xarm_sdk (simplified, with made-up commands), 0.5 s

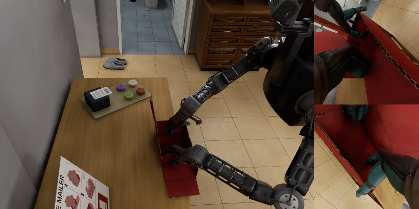R 484 -78 41, -31 -43 -85, 90 17 -41, 96, tips 16 -12 123, 23 104 125, 9 108 125, -10 40 66. L 552 121 15, 44 3 -90, -15 99 -4, 0, tips 16 -43 121, 19 -59 122, 4 -57 123, -13 -61 122. Base. Camera 719 829 1017, -9 -75 -66, -100 8 5
right.set_servo_cartesian([483.9, -77.5, 41.2, -154.1, 19.4, 109.6])
right.set_gripper_position(850)
right.move_thumb(15.7, -11.9, 122.8)
right.move_index(23.3, 104.2, 124.8)
right.move_middle(8.9, 107.6, 125.1)
right.move_ring(-10.3, 39.9, 66.1)
left.set_servo_cartesian([552.0, 121.3, 14.9, -177.3, 25.9, -170.4])
left.set_gripper_position(0)
left.move_thumb(16.1, -43.5, 120.7)
left.move_index(19.2, -58.9, 122.0)
left.move_middle(4.4, -56.8, 123.2)
left.move_ring(-12.6, -60.9, 121.6)
base.move(0.0, 0.0, 0.0)

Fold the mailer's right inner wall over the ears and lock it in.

right.set_servo_cartesian([484.4, -101.4, 50.9, -156.1, 20.9, 107.0])
right.move_thumb(14.3, -11.4, 122.8)
right.move_index(22.9, 106.0, 124.1)
right.move_middle(3.1, 105.0, 125.0)
right.move_ring(-9.8, 39.8, 65.8)
left.set_servo_cartesian([542.6, 133.0, -12.5, -179.8, 24.3, -171.4])
left.move_thumb(15.8, -46.8, 119.6)
left.move_index(20.7, -54.6, 122.2)
left.move_middle(4.6, -55.9, 122.8)
left.move_ring(-12.7, -55.1, 120.9)
base.move(-0.1, 0.0, 0.0)
